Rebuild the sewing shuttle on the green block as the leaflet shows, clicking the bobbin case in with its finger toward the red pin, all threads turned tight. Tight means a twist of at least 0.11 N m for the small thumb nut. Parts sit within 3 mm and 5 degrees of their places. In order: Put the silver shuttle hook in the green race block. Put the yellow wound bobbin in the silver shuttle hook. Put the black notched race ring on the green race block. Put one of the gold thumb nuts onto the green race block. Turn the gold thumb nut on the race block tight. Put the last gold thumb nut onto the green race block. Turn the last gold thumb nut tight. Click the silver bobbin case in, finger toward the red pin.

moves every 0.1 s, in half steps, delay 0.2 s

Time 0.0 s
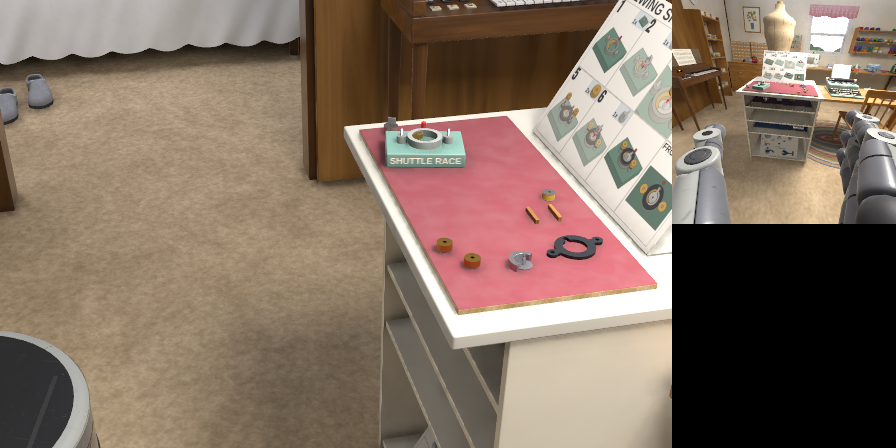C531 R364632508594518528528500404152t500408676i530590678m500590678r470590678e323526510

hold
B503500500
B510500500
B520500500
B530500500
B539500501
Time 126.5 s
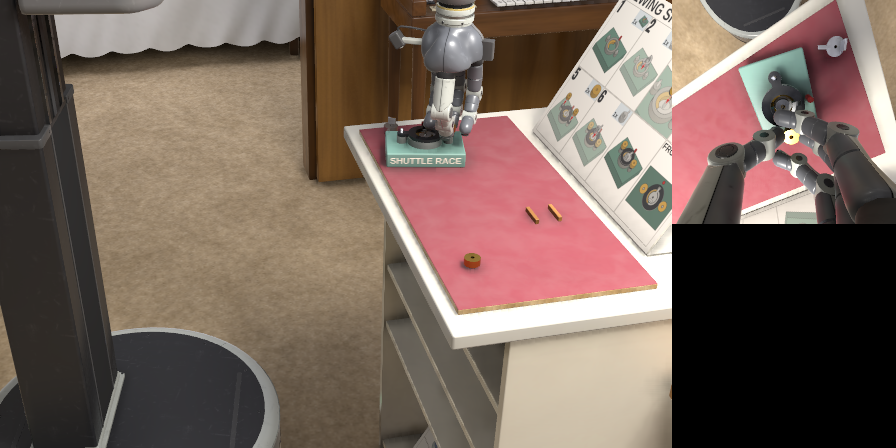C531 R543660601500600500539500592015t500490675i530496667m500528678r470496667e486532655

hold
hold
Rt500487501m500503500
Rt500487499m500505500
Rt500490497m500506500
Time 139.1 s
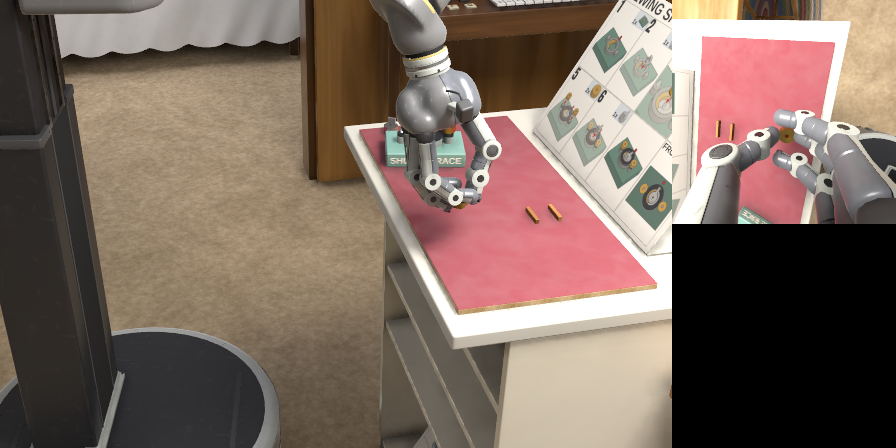C531 R540654537531594485410523464017t500483676i530496667m500523677r470496667e496575643

R479492591473420509500
R478494592476422510500e443514563
R480498593477422512500e450484561
R481500595480422517500e454482553
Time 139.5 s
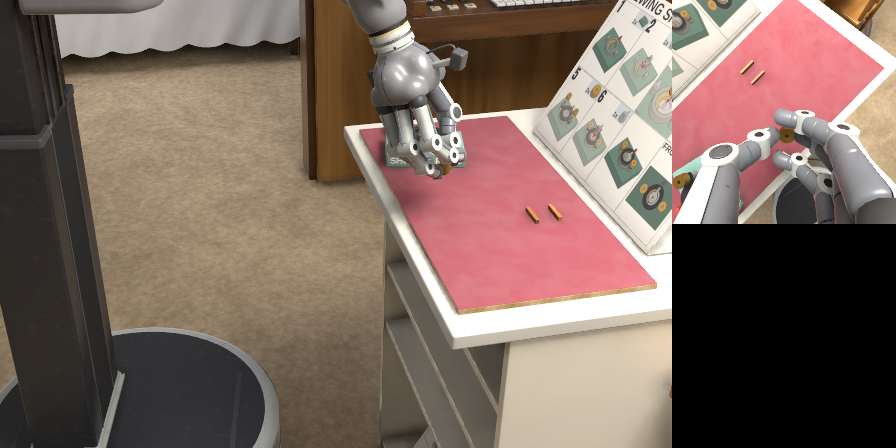C531 R535651556540590484448509415017t500483676i530496667m500523677r470496667e480586662

R481502595482424523500e457484543
R481502590489428529500e468484532
R484504585493434536500e482480521
R486506580496442539500
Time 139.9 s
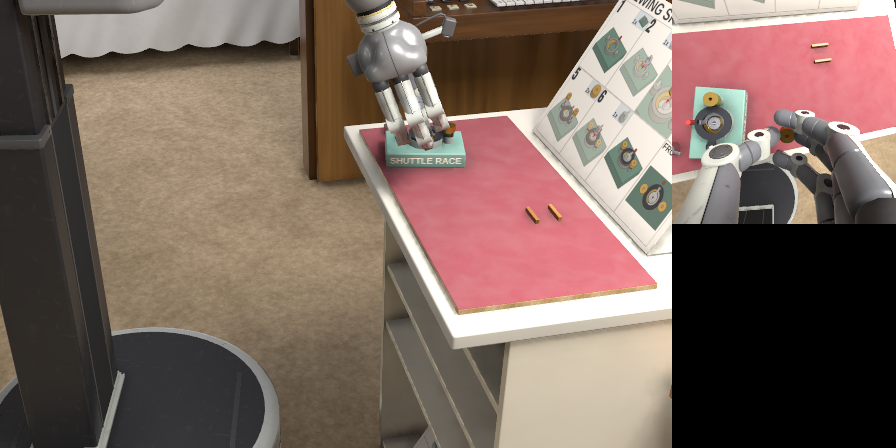C531 R530651578536593492505489401017t500483676i530496667m500523677r470496667e468584675

R489506575499450540500
R488508567501464534500
R490512558501478523500
R495508535502490512500
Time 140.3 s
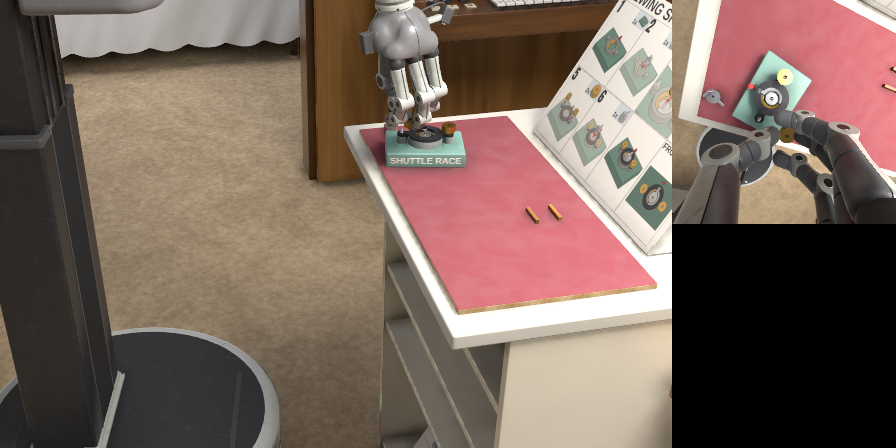C531 R526652596511599499551493414017t500483676i530496667m500523677r470496667e464582679

R498502513502496506500
hold
hold
hold
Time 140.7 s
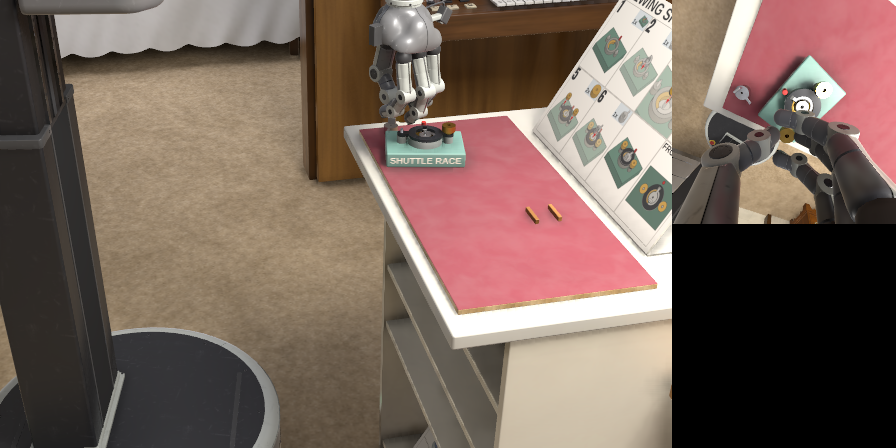C531 R524654604500600500560500420017t500483676i530496667m500523677r470496667e461580681

hold
hold
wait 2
R500508500
R500516500
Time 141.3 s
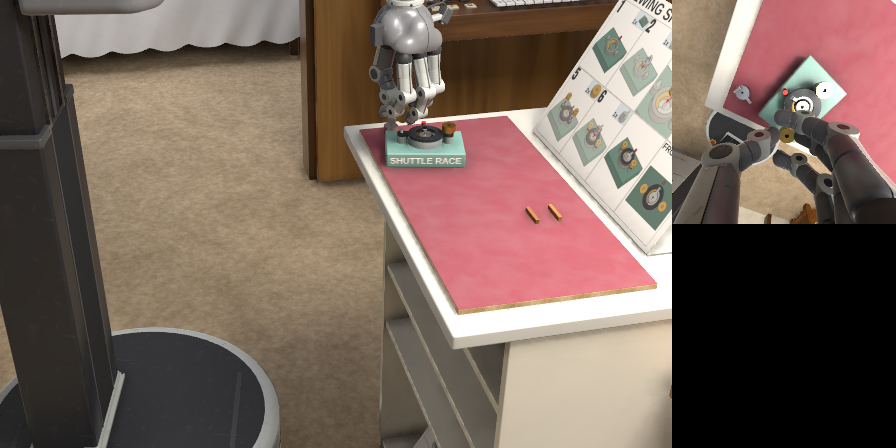C531 R524654604500600500560500420017t500483676i530496667m500523677r470496667e462580681

R500514500
R500510500e502496499
R500508500e501492502
R500508500
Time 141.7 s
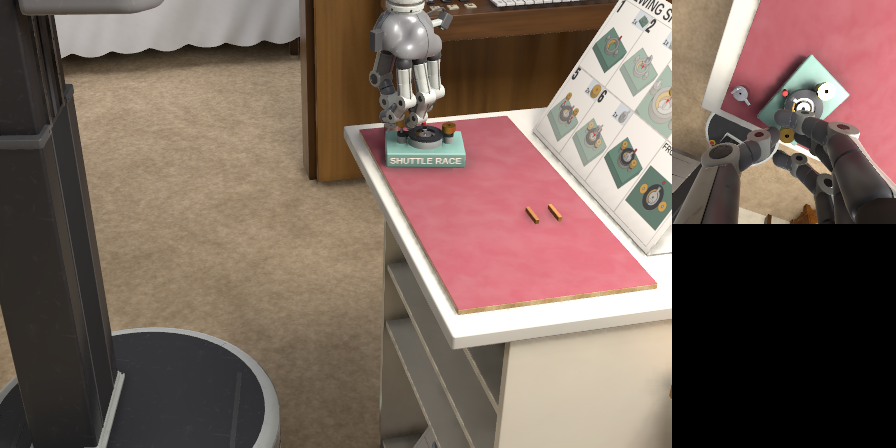C531 R524656604500600500560500420017t500483676i530496667m500523677r470496667e462582680

R500508500
R500510500
hold
hold
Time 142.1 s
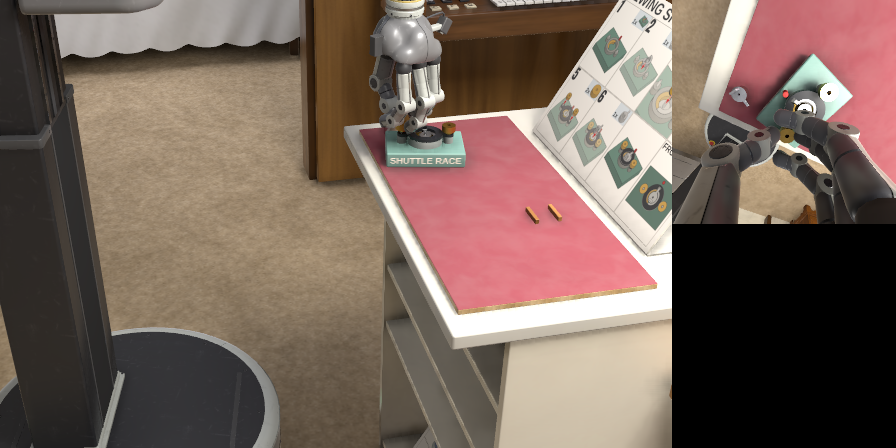C531 R524658604500600500560500420017t500483676i530496667m500523677r470496667e462581680

R502504499500546500500
R504502499500592500500
R504502499500606500500e513452502
R504502499500606500500
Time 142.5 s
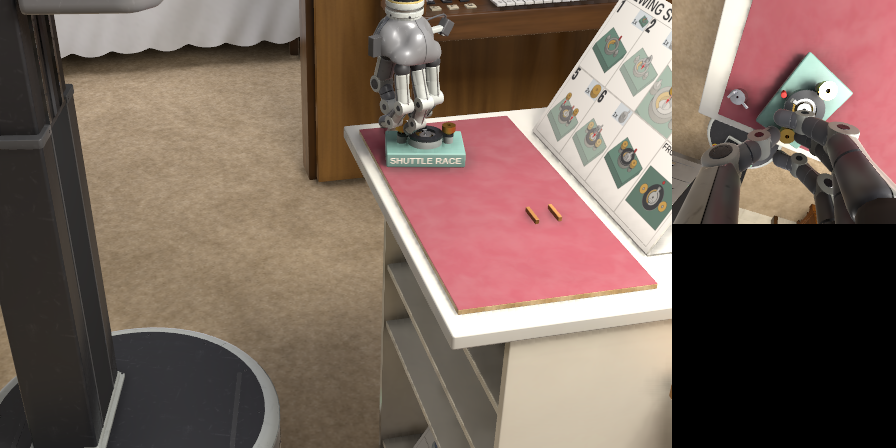C531 R524658605500600500548500412017t500483676i530496667m500523677r470496667e462579681

R504502499500606500500e515456495
R503502497500606500500
R503502497498604501500
R501502497498602501500e509464495
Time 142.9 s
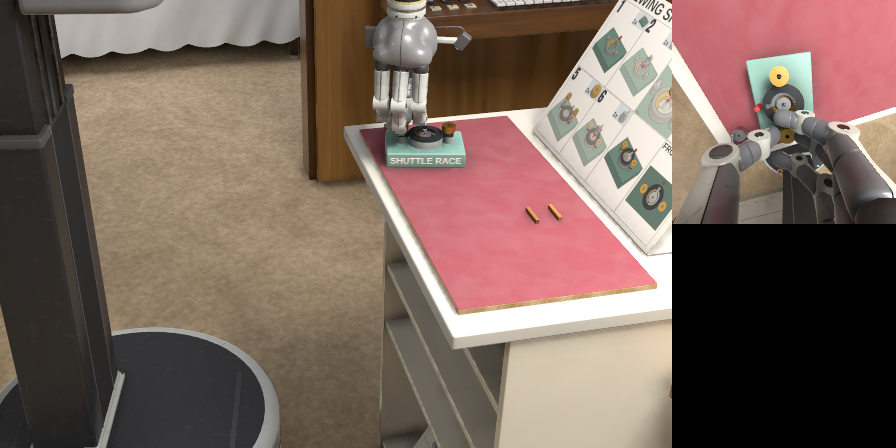C531 R525658605500600501469501405017t500483676i530496667m500523677r470496667e466568680

R501502496500602500500
R501502496500600500500
R501502496500600500500e511464490
R499502496500600500500
